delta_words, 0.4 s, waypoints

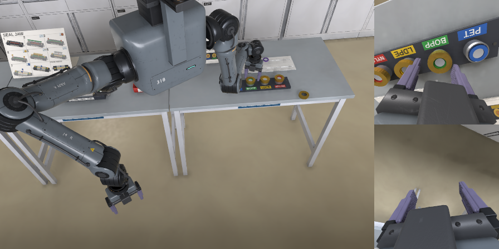R -288 1006 466, 0 100 0, -85 0 -52, 94. L 318 1192 1341, 0 100 0, -91 0 41, 68. Base. Camera 1265, -5 77 64, 100 6 0

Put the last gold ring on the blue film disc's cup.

R right 0 L right 86 up 18 near 32 ccw 43 B500500500
